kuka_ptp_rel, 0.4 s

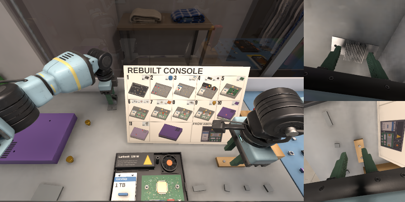R joints 116 62 -102 141 -94 84 -12, 318 -238 112, 0 0 -100, 100 2 0, 34. L joints 97 20 -82 53 78 -86 -52, 635 200 35, 0 0 -100, 100 9 0, 61. Torso joints 456. Base. Head 0 47. Camera 162 0 521, 68 0 -74, 0 -100 0

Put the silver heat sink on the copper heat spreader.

L: PTP_REL {A1 -1.09, A2 -0.60, A3 -0.07, A4 -1.20, A5 -0.55, A6 1.16, A7 -0.52}
